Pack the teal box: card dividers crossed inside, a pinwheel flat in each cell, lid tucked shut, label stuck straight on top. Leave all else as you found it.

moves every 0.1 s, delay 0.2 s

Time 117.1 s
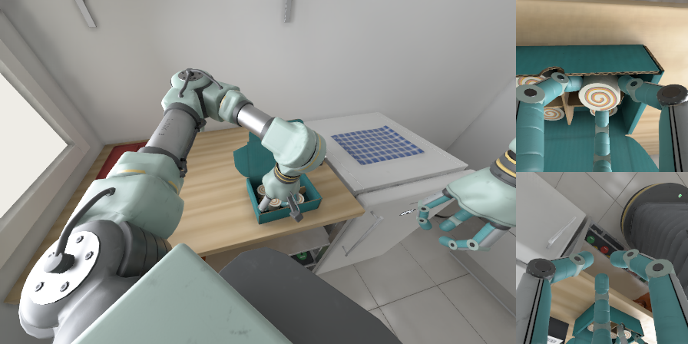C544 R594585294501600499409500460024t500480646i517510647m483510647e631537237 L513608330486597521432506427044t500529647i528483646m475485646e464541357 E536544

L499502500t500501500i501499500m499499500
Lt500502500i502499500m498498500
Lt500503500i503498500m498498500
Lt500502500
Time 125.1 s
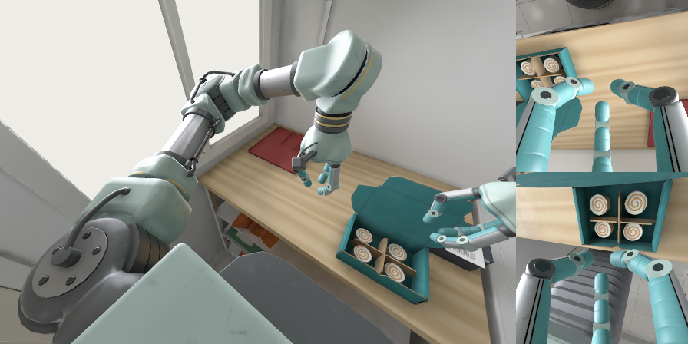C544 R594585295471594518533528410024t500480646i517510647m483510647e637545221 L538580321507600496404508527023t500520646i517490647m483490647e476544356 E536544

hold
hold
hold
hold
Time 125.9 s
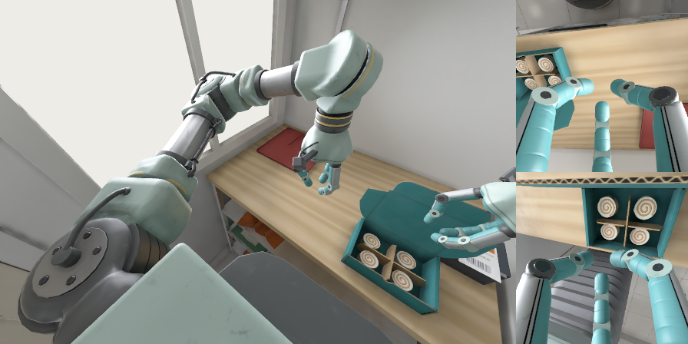C544 R595584294471594518533528410024t500480646i517510647m483510647e638545221 L539580322508600496405509529023t500520646i517490647m483490647e476544356 E536544

R558495479 L561506518497538488500e541535492
R562496480 L565507519498540487500e547538486
R562498490 L565507519498541485500e549537482
R557500502 L562507518499539485500e548532479
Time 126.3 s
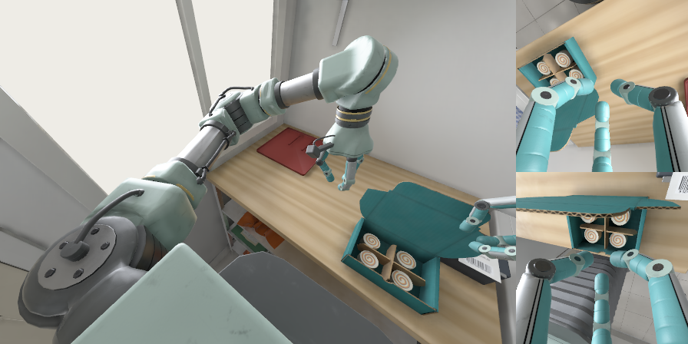C544 R611583289471594518533528410024t500480646i517510647m483510647e639545212 L556582327515598487423519560023t500520646i517490647m483490647e485553355 E536544

R544502512 L551506516500532486500
R530503516500501499500 L537505512501524489500
R515501512 L520502507501514493500
hold
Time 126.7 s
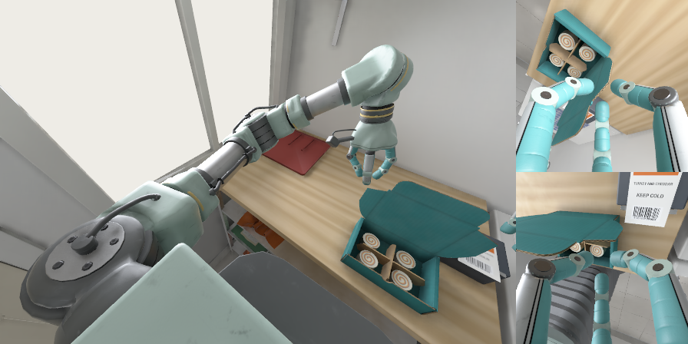C544 R629584290470594518533528410024t500480646i517510647m483510647e638544209 L576584332522595478458530586023t500520646i517490647m483490647e500563349 E536544

L501498500
hold
hold
hold
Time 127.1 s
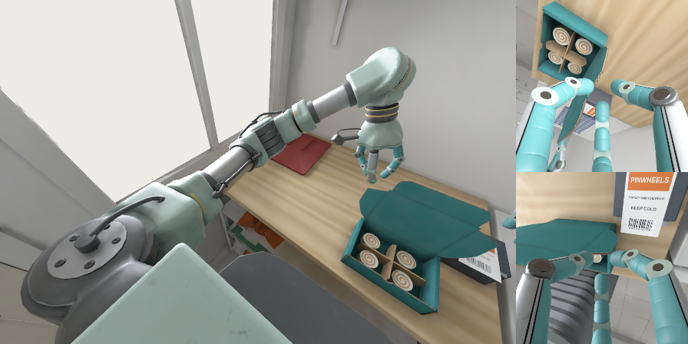C544 R632584292471594519532528409024t500480646i517510647m483510647e638543212 L580584333524594476467531589023t500520646i517490647m483490647e505565346 E536544

hold
R498499501
R497498501 L496499500
hold
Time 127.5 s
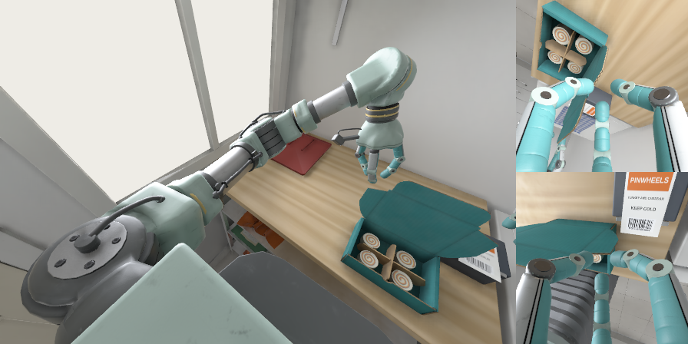C544 R632584292471594519532528409024t500480646i517510647m483510647e638543212 L580584333525594476467531589023t500520646i517490647m483490647e505565346 E536544

R497498500
hold
hold
hold
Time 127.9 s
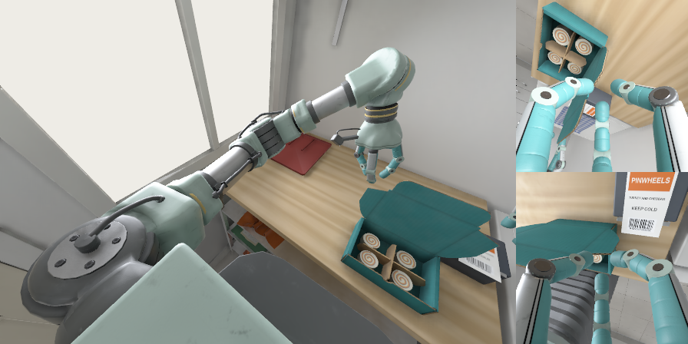C544 R632584292471594519532528409024t500480646i517510647m483510647e638543213 L579584334525594476467531589023t500520646i517490647m483490647e505565346 E536544

E493500
E470502
E437505
E403508
E377510
E364511
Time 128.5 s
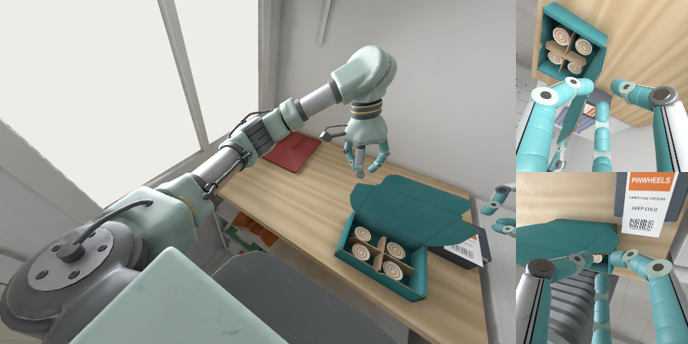C545 R626584304470594516540528413024t500480646i517510647m483510647e639543225 L570584340527594479459531586023t500520646i517490647m483490647e494565346 E531544

E368510
E388508
E421506
hold
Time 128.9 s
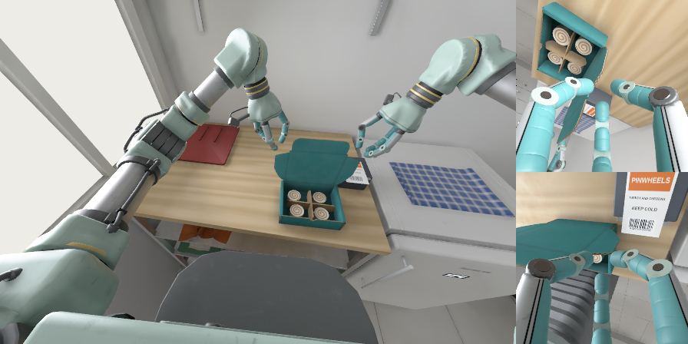C547 R573583356466594499579528445024t500480646i517510647m483510647e624542295 L506583360534594495421531553023t500520646i517490647m483490647e438565327 E501547

hold
hold
hold
hold
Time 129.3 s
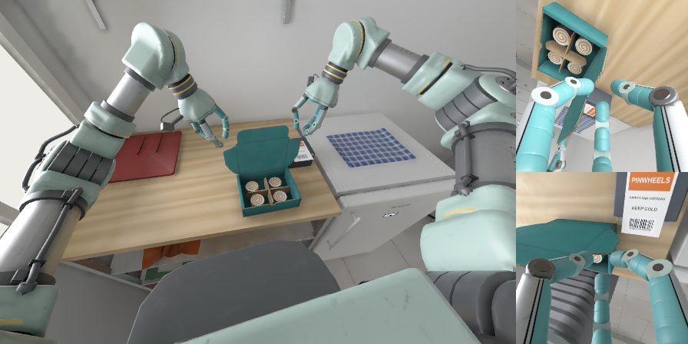C548 R538583371467594490590528468024t500480646i517510647m483510647e603542325 L472583356534594504410531531023t500520646i517490647m483490647e415564306 E485548

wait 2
R498502498 L500502498
R496506497 L502506499
R494512496 L505512499
R493517496 L507516499
